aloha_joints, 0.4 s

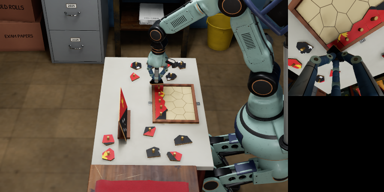R joints 20 8 111 6 47 -48, 415 -143 67, 0 0 -100, 91 40 0, 4, tips 0 -9 146, 9 5 146, -10 5 146. Torso joints 22. Base. Camera 486 1253 1178, -1 -75 -66, -100 0 1
[0.354, 0.142, 1.943, 0.109, 0.826, -0.835, 0.03, 0.000, -0.009, 0.146, 0.009, 0.005, 0.146, -0.010, 0.005, 0.146, 0.022, 0.000, 0.000, 0.000]

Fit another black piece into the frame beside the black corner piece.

[0.202, 0.047, 2.077, 0.068, 0.774, 0.010, 0.00, 0.000, 0.004, 0.140, -0.008, -0.004, 0.136, 0.007, -0.003, 0.136, 0.022, 0.000, 0.000, 0.000]
